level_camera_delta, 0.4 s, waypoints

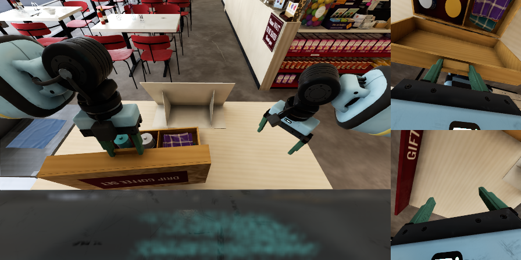R 267 390 272, 0 100 0, -63 0 77, 104. L -177 317 187, 2 98 -18, 100 0 9, 60. Base. Head 0 52. Camera 626, 0 78 62, 100 0 0

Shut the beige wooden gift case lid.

R500500500 L496497534507500500494 E499500
